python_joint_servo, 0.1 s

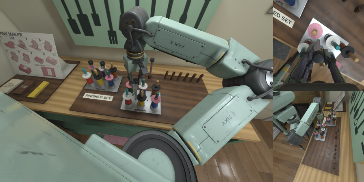R joints 36 108 -61 126 -58 102 -133, 503 174 182, 0 0 -100, 77 -64 0, 26. Torso joints 612. Base. Head 26 52. Camera 224 33 514, 55 27 -79, 44 -90 0
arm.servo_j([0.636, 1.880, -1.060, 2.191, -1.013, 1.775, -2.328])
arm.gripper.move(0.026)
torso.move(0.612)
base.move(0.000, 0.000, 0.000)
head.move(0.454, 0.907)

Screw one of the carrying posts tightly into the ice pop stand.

arm.servo_j([0.689, 1.966, -1.093, 2.190, -0.971, 1.694, -1.923])
arm.gripper.move(0.000)
